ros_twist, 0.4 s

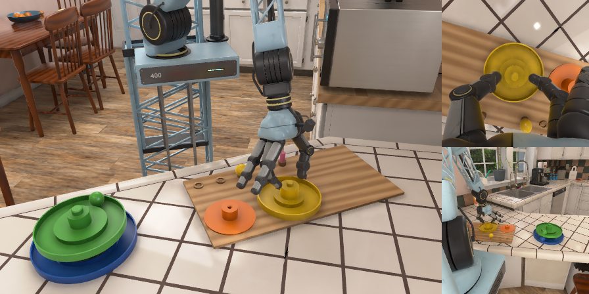R 672 232 901, 33 8 -94, 34 -94 3, 56, tips 0 -41 176, 30 124 157, 0 38 178, -30 125 156. Camera 1390 -89 1455, -84 17 -51, 21 98 -2

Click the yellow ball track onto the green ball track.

twist: {linear: {x: 0.002, y: 0.000, z: -0.042}, angular: {x: 0.00, y: 0.00, z: 0.00}}
gripper: {position: 0.042}
thumb: {thumb_x: 0.000, thumb_y: 0.020, thumb_z: 0.002}
index: {index_x: 0.000, index_y: 0.000, index_z: -0.003}
middle: {middle_x: 0.000, middle_y: -0.018, middle_z: 0.000}
ring: {ring_x: 0.000, ring_y: -0.002, ring_z: -0.002}
